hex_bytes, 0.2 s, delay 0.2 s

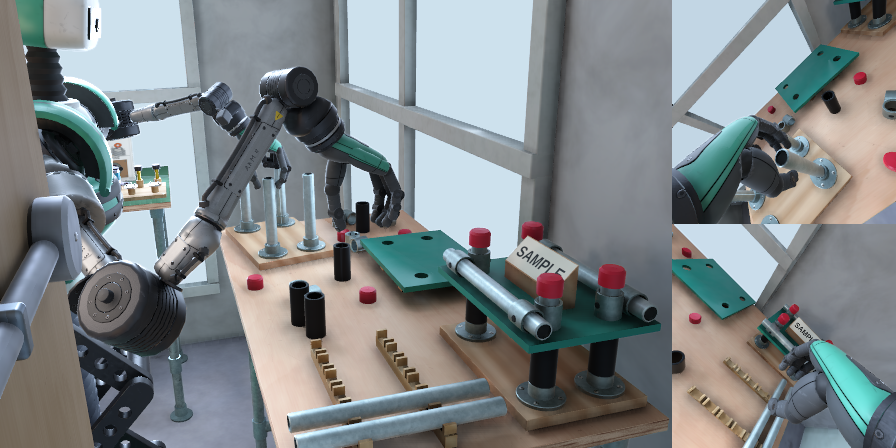R 25 284 878, 0 100 0, 90 0 44, 44, tips 15 18 125, 21 77 126, 3 76 126, -13 77 122, -28 79 109. L -168 369 1429, 0 100 0, -99 0 -13, 32, tips 15 -23 124, 24 -71 125, 6 -70 125, -10 -40 63, -22 -40 58. Base. Camera 566, -1 32 95, 100 3 0

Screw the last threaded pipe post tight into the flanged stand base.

8008008008008008008A68008008008008008008008008008008008008008008008038057FB8047F99F9CC18017E780080081F80080081B801800800800800800800800800800
